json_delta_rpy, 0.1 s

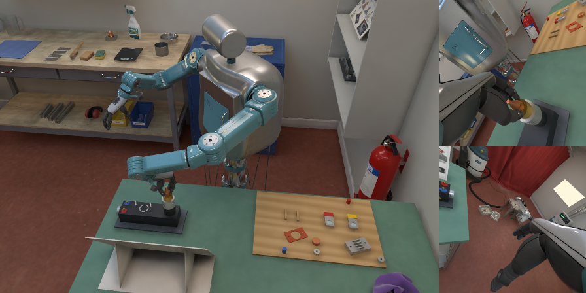R 472 -315 249, 0 0 -100, 100 0 0, 96, tips 15 -12 123, 21 106 124, 4 106 125. L 475 174 199, 0 0 -100, 96 27 0, 19, tips 14 -29 124, 24 -64 125, 6 -63 125. Base. Camera 866 1157 1283, -43 -64 -64, -83 56 -1

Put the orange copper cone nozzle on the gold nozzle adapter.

{"left": {"rotation": {"roll": 0.1, "pitch": -0.1, "yaw": 9.3}, "grip": 0.24, "thumb": {"thumb_x": 0.4, "thumb_y": 1.1, "thumb_z": 0.1}, "index": {"index_x": 0.1, "index_y": -1.0, "index_z": 0.1}, "middle": {"middle_x": 0.0, "middle_y": -1.1, "middle_z": 0.0}}}
